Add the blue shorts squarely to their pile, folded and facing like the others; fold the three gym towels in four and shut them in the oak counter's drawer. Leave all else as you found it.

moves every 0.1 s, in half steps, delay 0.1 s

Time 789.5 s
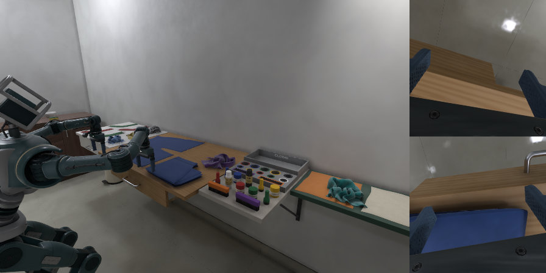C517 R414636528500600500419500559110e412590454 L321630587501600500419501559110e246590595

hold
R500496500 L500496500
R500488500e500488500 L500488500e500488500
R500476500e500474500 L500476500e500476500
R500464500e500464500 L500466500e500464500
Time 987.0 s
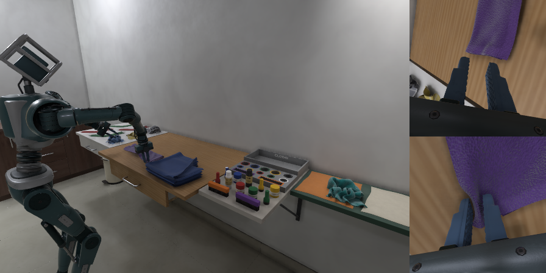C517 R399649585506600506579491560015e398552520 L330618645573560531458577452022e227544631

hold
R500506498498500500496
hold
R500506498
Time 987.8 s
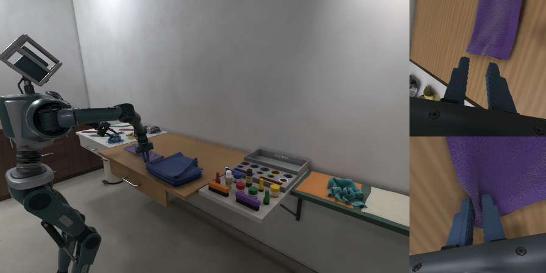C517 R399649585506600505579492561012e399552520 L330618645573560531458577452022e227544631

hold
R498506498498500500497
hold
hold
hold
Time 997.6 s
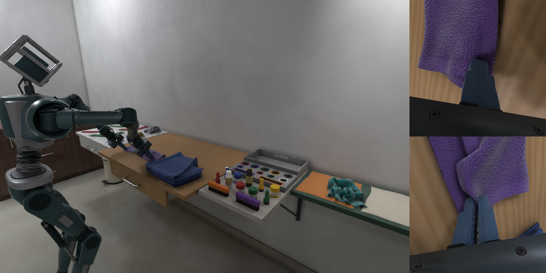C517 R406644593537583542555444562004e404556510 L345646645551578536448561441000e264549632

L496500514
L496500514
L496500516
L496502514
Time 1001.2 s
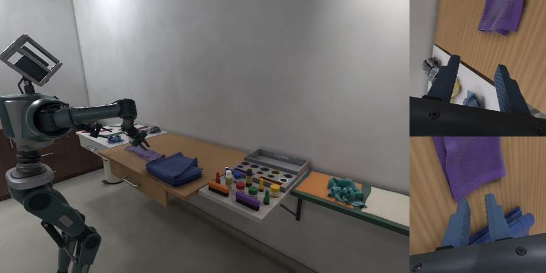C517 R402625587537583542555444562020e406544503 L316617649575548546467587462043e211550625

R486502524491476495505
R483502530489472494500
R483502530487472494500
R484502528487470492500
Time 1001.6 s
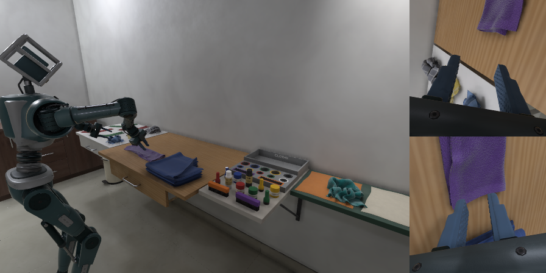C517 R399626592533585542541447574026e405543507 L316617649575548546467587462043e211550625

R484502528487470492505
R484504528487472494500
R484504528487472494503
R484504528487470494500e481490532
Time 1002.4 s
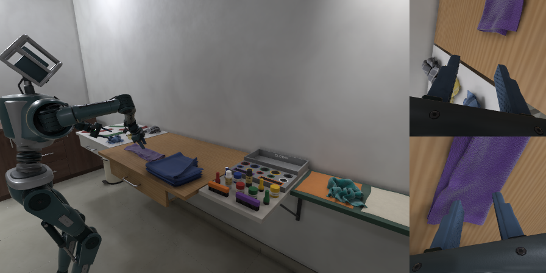C517 R392627604524589538502460592037e398541521 L316617649575548546467587462043e211550625

R484504528487472494505
R484504528487470494500
R484502528487470494503
R484502526487472492500
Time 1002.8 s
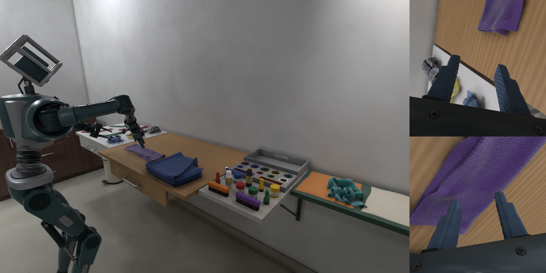C517 R388628611520592533477471593045e393542527 L316617649575548546467587462043e211550625

R486502526489472492500
R484504528489470494500
R484504528487470494505
R484502528487470492500
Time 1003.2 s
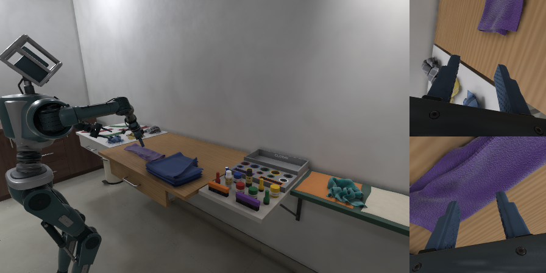C517 R385629617518594529456481588049e389545533 L316617649575548546467587462043e211550625

R486502526487470492503
R486502526487472494500
R486504526487472494500
R486504528489470492500
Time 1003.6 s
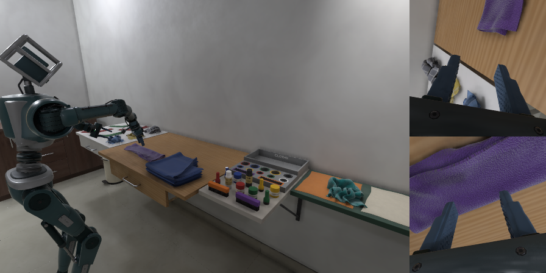C517 R382629622517596524439491579053e382549539 L316617649575548546467587462043e211550625

R486502526489472492500
R492500515493484495500
R497500506498494500503
hold
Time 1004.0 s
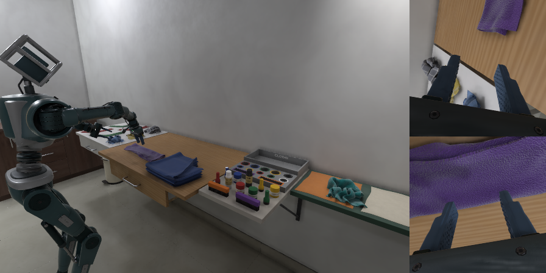C517 R380629627517597519425500567053e374553545 L316617649575548546467587462043e211550625

hold
hold
hold
R501516504
R503532508498500502497
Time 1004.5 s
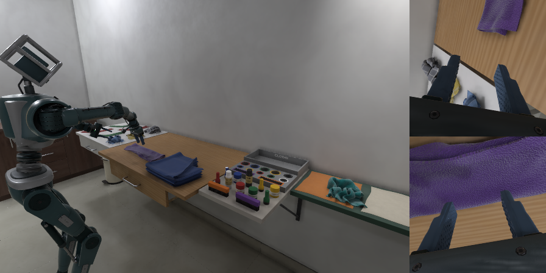C517 R380630627517597520425500566056e375553545 L316617649575548546467587462043e211550625

R501538510
R503536510498500502496
R503538510498502502500
R503538510498502502500
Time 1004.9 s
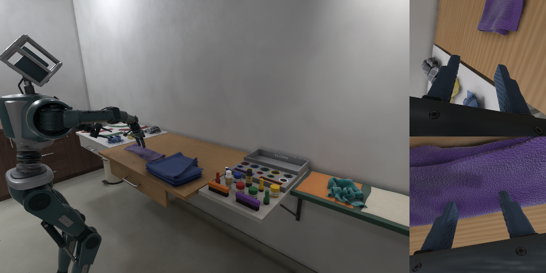C517 R380638629515597518425500566051e369561548 L316617649575548546467587462043e211550625

R501536510498500502500
R501526504e416548520
R500514500e444526512
Re479510505
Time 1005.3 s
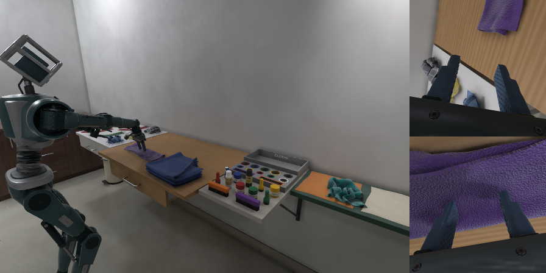C517 R380645631514598516425500566051e354570552 L316617649575548546467587462043e211550625

hold
hold
R500498500
hold
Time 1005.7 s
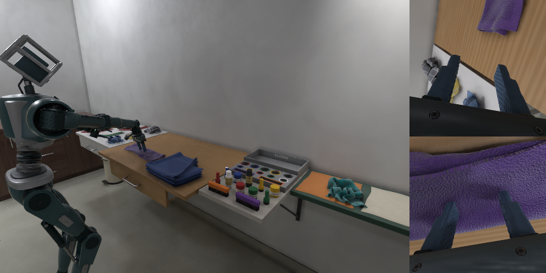C517 R381645631514598516425500567051e351572552 L316617649575548546467587462043e211550625

hold
hold
R500504498
R500506498
R498506498
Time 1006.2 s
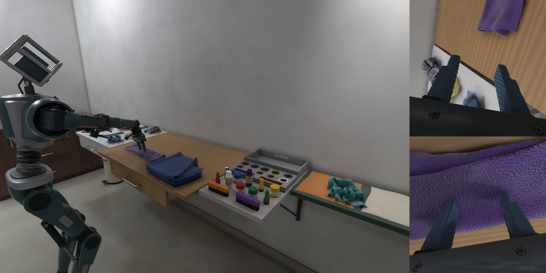C517 R381645630514598516425500567051e350572552 L316617649575548546467587462043e211550625

R500504498
hold
hold
R500500500498500500494
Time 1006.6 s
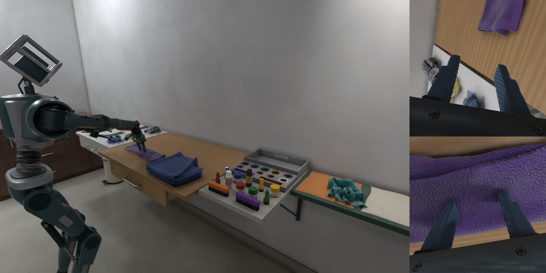C517 R381646630514598516425500566051e349573553 L316617649575548546467587462043e211550625

hold
R502500500500500500500
R500502500
R498506500500500500495
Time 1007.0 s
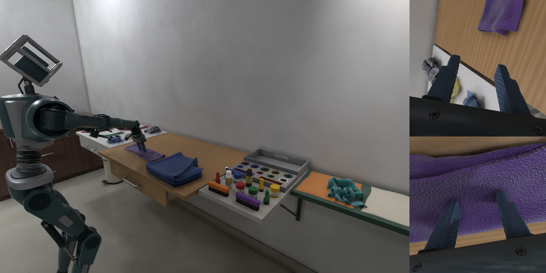C517 R381646630515598516425500566045e351572552 L316617649575548546467587462043e211550625

R498508498
R500506498
hold
hold
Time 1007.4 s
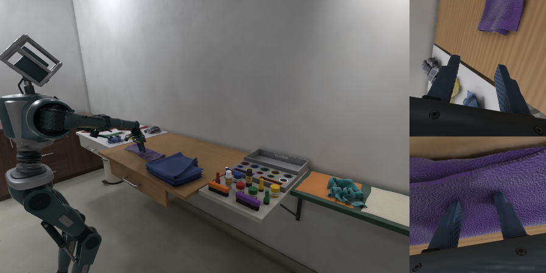C517 R380647630515598516425500566040e352573552 L316617649575548546467587462043e211550625

R501498504502500498503e531490494
R501498506505500495507e555480486
R501498504507500495500
R500498502507500495503
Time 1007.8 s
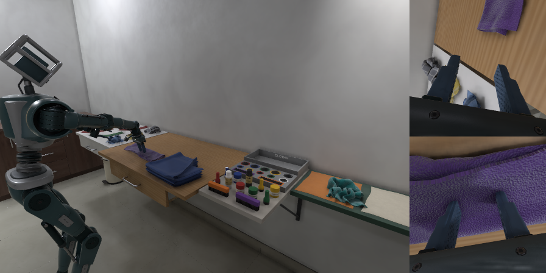C517 R381647630516597517425501566047e357571551 L316617649575548546467587462043e211550625

R501498504507500495500
R501498504507500495500
hold
hold
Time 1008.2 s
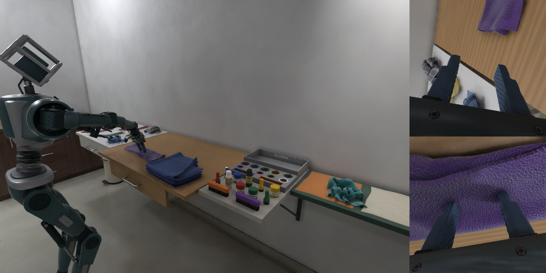C517 R381646631520595522425500567050e364568549 L316617649575548546467587462043e211550625

hold
hold
R498504500
R498506500
R500508500
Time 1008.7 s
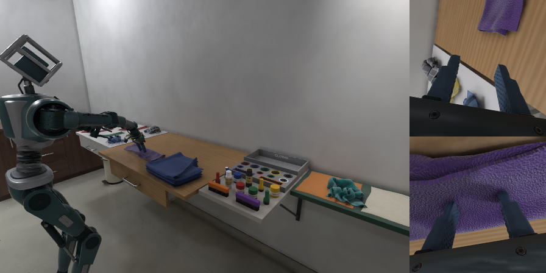C517 R381647631520595523425500567050e364568549 L316617649575548546467587462043e211550625

R500508500
R500508500
R500508500
hold
